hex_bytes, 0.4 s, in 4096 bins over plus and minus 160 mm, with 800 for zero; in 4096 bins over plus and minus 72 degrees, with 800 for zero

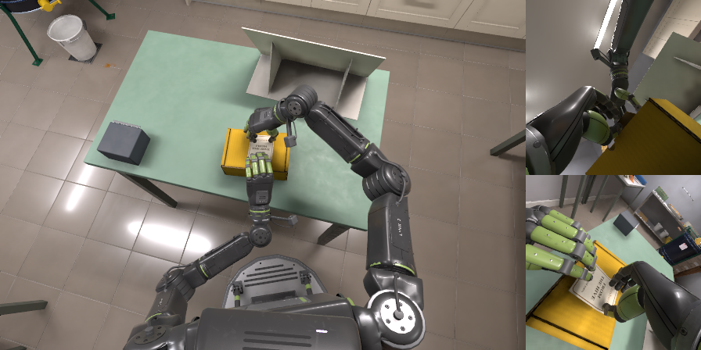R -35 808 410, 0 100 0, -99 0 11, 35, tips 15 22 125, 21 72 125, 4 72 125, -12 73 122, -27 75 109. L -40 793 333, -17 19 97, -21 95 -22, 16, tips 16 -32 123, 21 -63 126, 4 -63 125, -13 -64 121, -27 -65 109. Base. Camera 909, -4 94 34, 100 4 0

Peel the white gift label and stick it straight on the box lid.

7FF7FC8008008008009E68008008008008008008008008008008008008008008007FF7C78018008008007E380089C8008007BE8008007B08007FE7BC8008017BD800800800800
